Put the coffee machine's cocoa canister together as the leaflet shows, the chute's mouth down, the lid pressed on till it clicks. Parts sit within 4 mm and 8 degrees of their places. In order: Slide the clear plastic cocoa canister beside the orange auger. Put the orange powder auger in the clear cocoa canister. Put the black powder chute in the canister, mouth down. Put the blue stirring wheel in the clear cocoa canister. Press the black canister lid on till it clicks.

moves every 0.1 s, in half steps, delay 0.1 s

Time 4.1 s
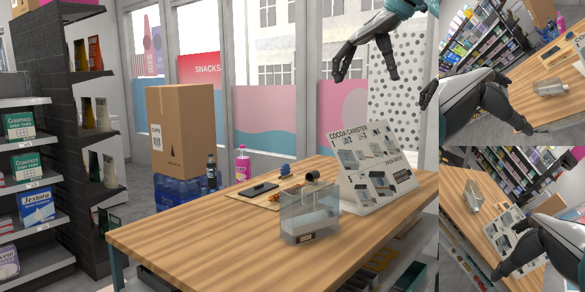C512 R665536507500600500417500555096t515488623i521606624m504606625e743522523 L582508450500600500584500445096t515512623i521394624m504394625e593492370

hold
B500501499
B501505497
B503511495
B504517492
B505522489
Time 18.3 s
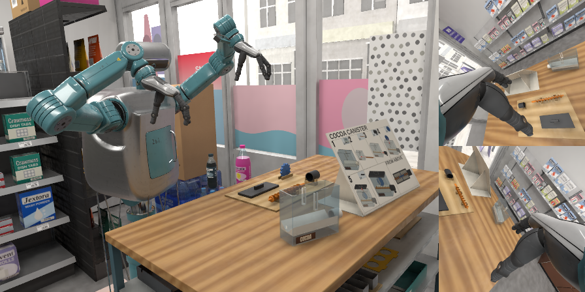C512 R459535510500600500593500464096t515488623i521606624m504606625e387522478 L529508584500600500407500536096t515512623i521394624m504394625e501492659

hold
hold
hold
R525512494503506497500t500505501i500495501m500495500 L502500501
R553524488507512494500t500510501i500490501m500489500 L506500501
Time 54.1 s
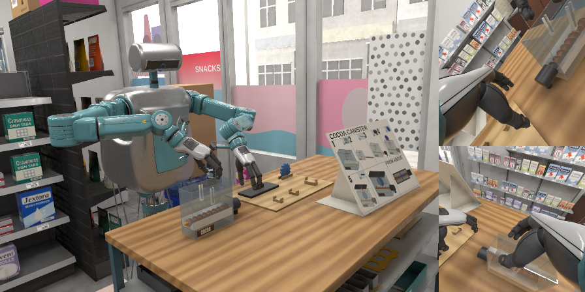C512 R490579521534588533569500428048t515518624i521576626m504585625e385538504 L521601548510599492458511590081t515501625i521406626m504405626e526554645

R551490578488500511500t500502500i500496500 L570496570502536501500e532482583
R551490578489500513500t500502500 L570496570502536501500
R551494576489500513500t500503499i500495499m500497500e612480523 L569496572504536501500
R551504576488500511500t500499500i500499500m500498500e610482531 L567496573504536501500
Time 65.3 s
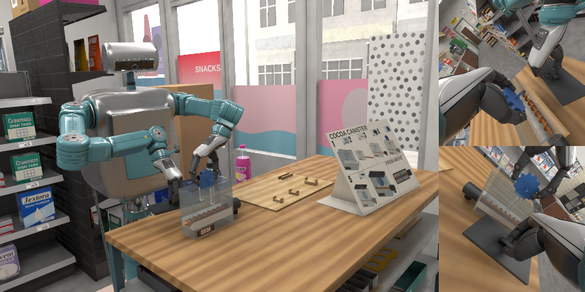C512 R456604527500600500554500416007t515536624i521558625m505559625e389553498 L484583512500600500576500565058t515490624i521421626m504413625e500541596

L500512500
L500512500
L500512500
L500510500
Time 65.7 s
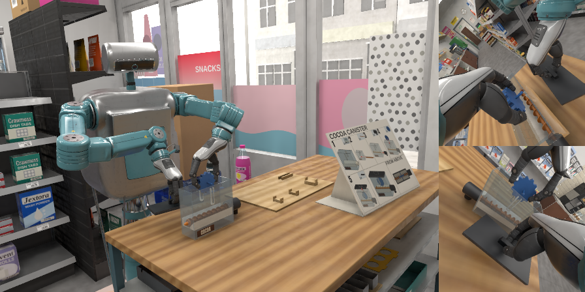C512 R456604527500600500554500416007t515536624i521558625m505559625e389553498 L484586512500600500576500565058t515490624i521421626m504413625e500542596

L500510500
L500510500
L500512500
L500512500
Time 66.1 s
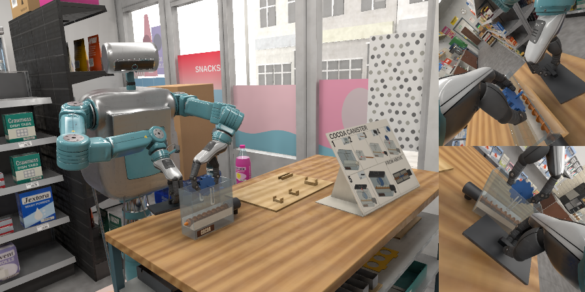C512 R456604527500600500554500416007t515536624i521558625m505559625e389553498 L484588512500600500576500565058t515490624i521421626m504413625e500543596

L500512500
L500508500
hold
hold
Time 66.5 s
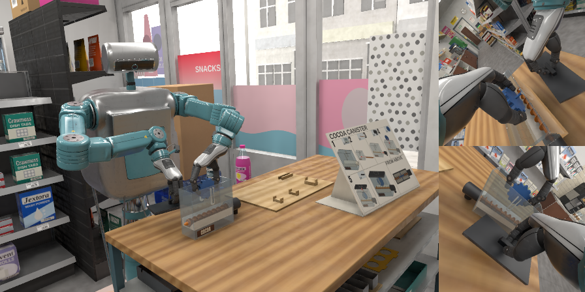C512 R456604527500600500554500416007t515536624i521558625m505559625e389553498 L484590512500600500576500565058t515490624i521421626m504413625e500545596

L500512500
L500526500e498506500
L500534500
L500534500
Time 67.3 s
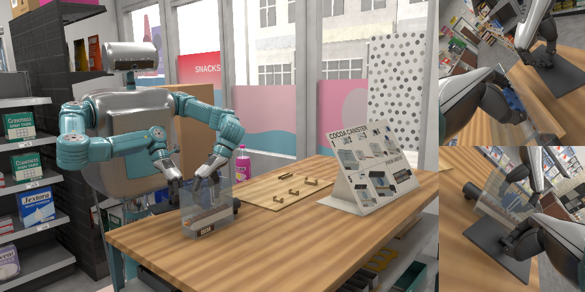C512 R456604527500600500554500416007t515536624i521558625m505559625e389553498 L484600512500600500576500565058t515490624i521421626m504413626e498549596

Lt500501500i500498500
Lt500502500i500497500m500498500
Lt500502500i500497500m500498500
Lt500505500i500492500m500495500
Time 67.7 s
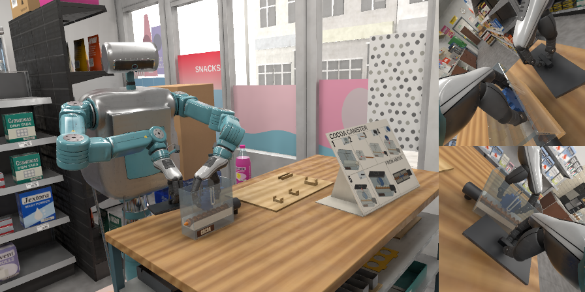C512 R456604527500600500554500416007t515536624i521558625m505559625e389553498 L484600512500600500576500565063t515492624i521419626m503410626e498549596

Lt500509500i500486500m501491500
Lt500507500i500489500m501494500
Lm500499500
L500496500m500503500
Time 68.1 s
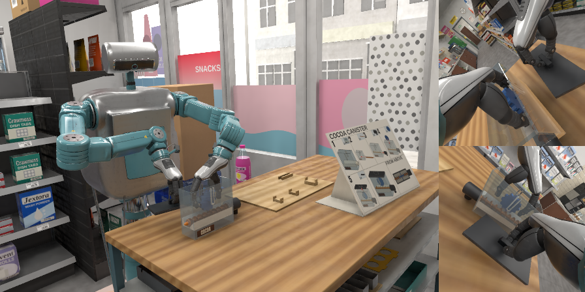C512 R456604527500600500554500416007t515536624i521558625m505559625e389553498 L484600512500600500576500565080t515500624i522406626m504403626e498549596

L500476500
L500454500
L500438502
Rt501511497 L501430504
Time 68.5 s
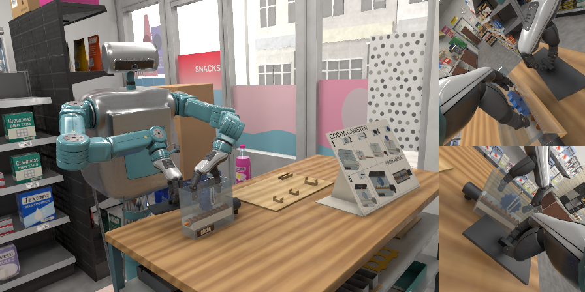C512 R456604527500600500554500416007t515536624i521558625m505559625e389553498 L484592512500600500576501565080t515500624i522406626m504406626e500545596

L511428510
R500496500 L521432520e523460517
R506474499 L538440538
R511446495500498500500 L554450555
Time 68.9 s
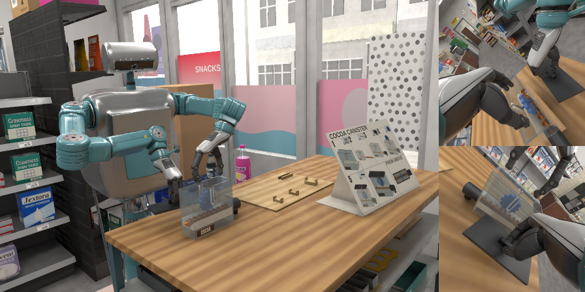C512 R456602526500600500553500416007t516536624i521559625m505559625e389552498 L488577516500600500576500565080t515500624i522406626m504406626e505537600

R519420491500496500500e508452492 L564458563
R522404487500494500500e511442493 L565462565
R525398486500494500500e514442499 L562464563
R531404482500494500500e515446503 L562464561
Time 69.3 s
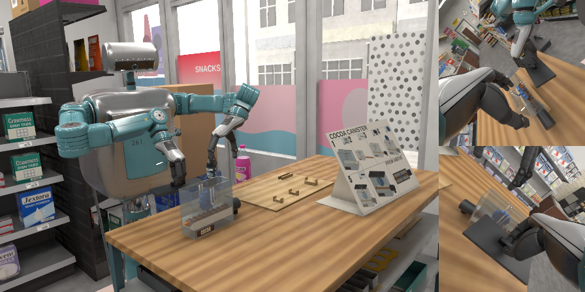C512 R461583524500600500557500418007t516536624i521559625m505559625e391541497 L502569530500600499576501565080t515500624i522406626m504406626e514535612

R551428471500490500500e517458504 L551470550
R572458458500486500500e523474509 L537482536502500500500
R583492450500484500500 L519492518
R581514452500482498500 L505496505
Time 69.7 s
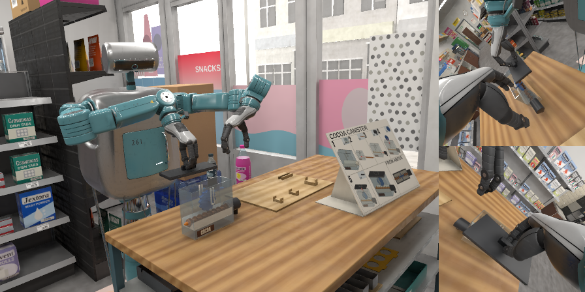C512 R473572517499600500563501422007t516536624i521559625m505559625e394535498 L510564538500600500576500566080t515500624i522406626m504406626e518533618

R558532466500486498500
R534534480 L500500500
R516524490498498499500
hold
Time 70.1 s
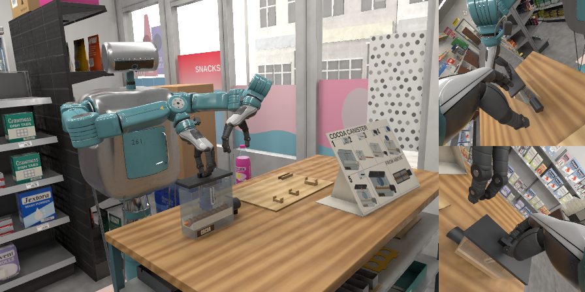C512 R484578511500600500569501427007t516536624i521559625m505559625e399538500 L510564538500600500576500565080t515500624i522406626m504406626e518533619

R500502500
hold
hold
hold
R498504509491496496500t502514495i500492498
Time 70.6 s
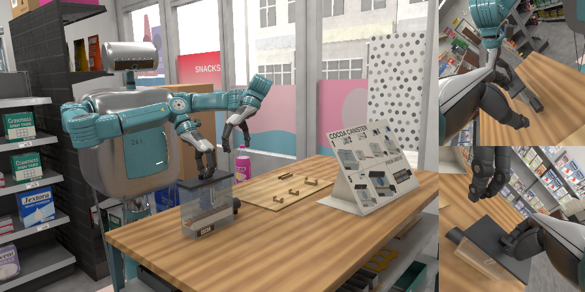C512 R484579511500600500569500428007t516536624i521559625m505559625e399539500 L510564538500600500576500565080t515500624i522406626m504406626e518533619

R497510515482494494500
R498512511487496497500t502515494i499491497m500495498
R500510502
R501506494
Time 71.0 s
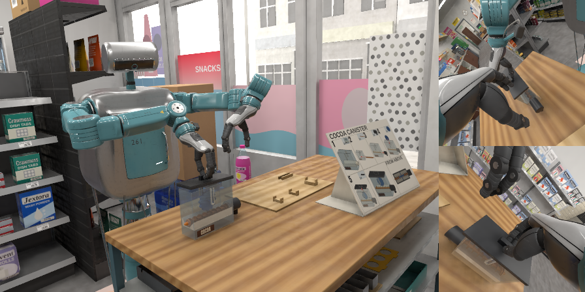C512 R484580513503600491571492430007t516537624i521559625m505559625e399540500 L510564538500600500576500565080t515500624i522406626m504406626e518533619

R500502490
R498500492
R501502496504500501500
R501504498509500504500
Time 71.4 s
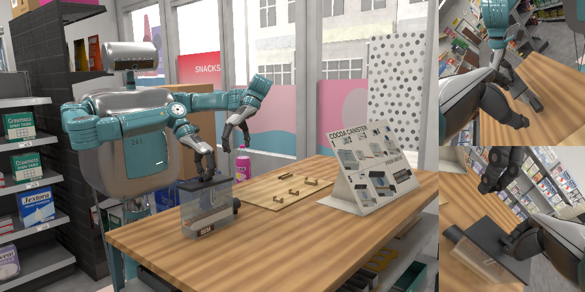C512 R483581511503600491571492430007t516537624i521559625m504559625e399540500 L510564538500600500576500565080t515500624i522406626m504406626e518533619

R503506495514500505500
R502506500509500504500
hold
hold
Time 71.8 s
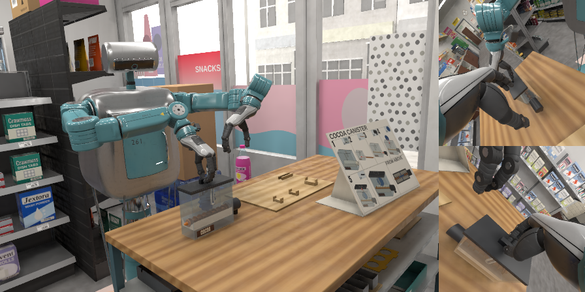C512 R484582511499600499571499430007t516537624i521559625m504559625e399541500 L510564538500600500576500565080t515500624i522406626m504406626e518533619

R500500502
Rt501514495
hold
hold
hold
R500500502
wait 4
R500508502
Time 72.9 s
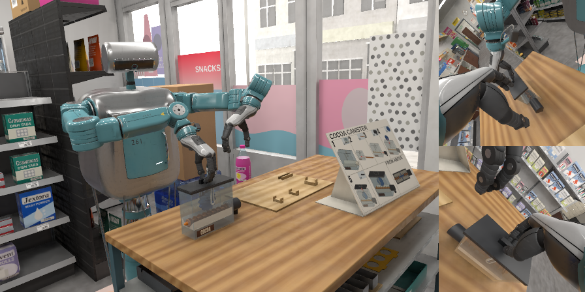C512 R484582511500600498571499430007t516537624i521559625m504559625e399541500 L510564538500600500576500565080t515500624i522406626m504406626e518533619

R500514502
R500518502
R500524500e502502500
R500528500e502502500
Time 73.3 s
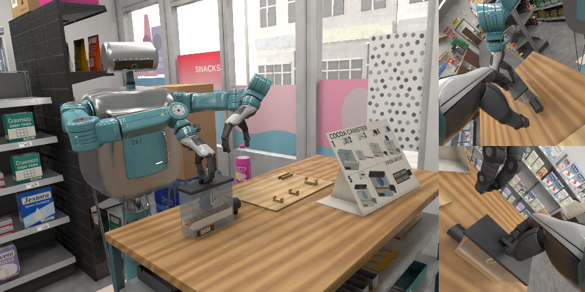C512 R484583511500600498571498429007t515537624i520558625m504558625e399541500 L510564539500600500576500565080t515500624i522406626m504406626e518533619

R500530500e500510500
hold
hold
R502514501
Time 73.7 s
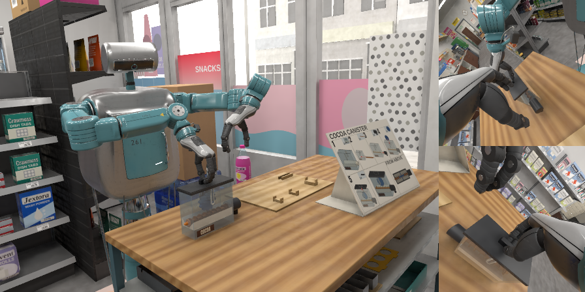C512 R484583511501600498571498429007t515537623i520558625m504558625e399540500 L510564539500600500576500565080t515500624i522406626m504406626e518533619

R502500501t501510497i500493498m500496499
R502498501t500504499i500498499m500499499
R500498502t500499500i500501500m500501500
Ri500501500m500502500
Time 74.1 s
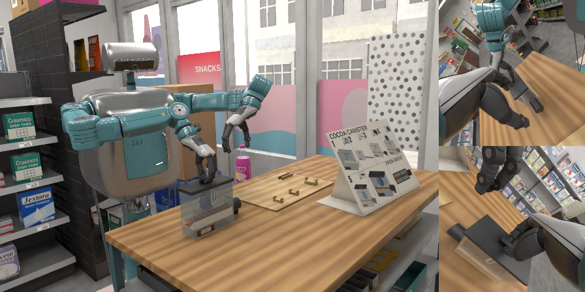C512 R484583511499600499571499430008t515536624i520559625m504558625e399540500 L510564538500600500576500565080t515500624i522406626m504406626e518533619

Rt500498500i500502500m500502500
Rt500498500i500502500m500502500
Rt500494500i500506500m500506500
Rt500493500i500506500m500506500
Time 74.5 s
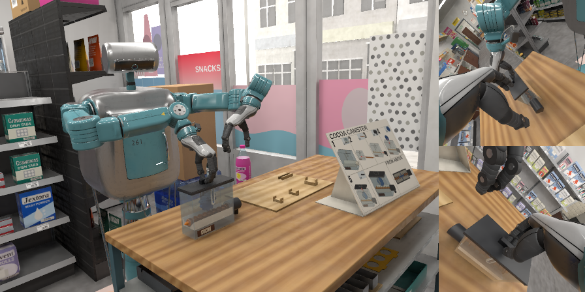C512 R484583511499600499571499430015t515532624i520563625m504563625e399540500 L510564538500600500576500565080t515500624i522406626m504406626e518533619

Rm500505500
hold
R500496500t500498500
R500480500
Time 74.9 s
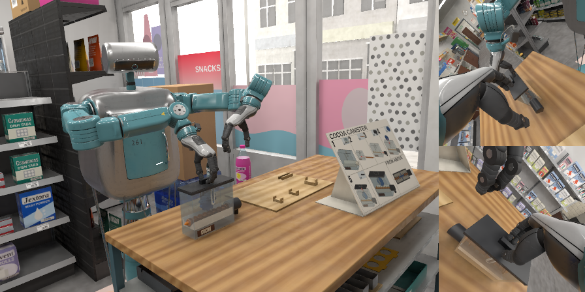C512 R484582511499600499571499430025t515527624i521567625m504567625e399540500 L510564538500600500576500565080t515500624i522406626m504406626e518533619

R497460503t500496500i501503500m500503500
R487448515t500492500i501508500m500508500
R476446530m500507500
R464446546
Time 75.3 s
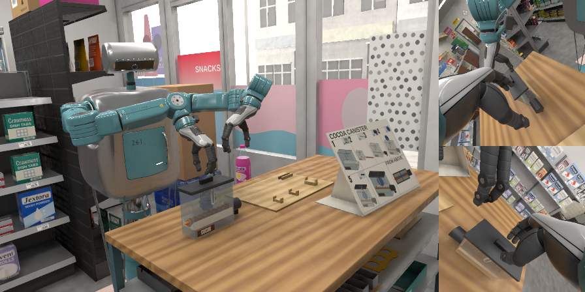C512 R482574514500600499571499430036t515522624i521572625m504573625e399537500 L510564538500600500576500565080t515500624i522406626m504406626e518533619

R457448553e493468497
R464458546
R475470533
R488484517
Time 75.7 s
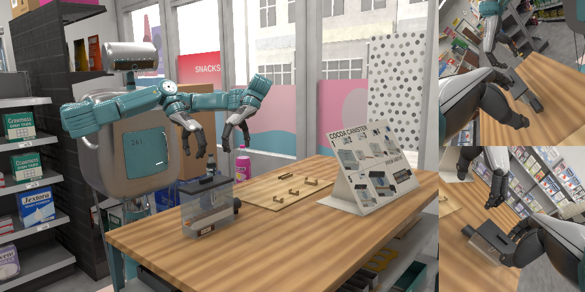C512 R474563524500600498571499430042t515519624i522575625m504575625e398530500 L510564538500600500576500565080t515500624i522406626m504406626e518533619

R496496507
R499500502
hold
hold
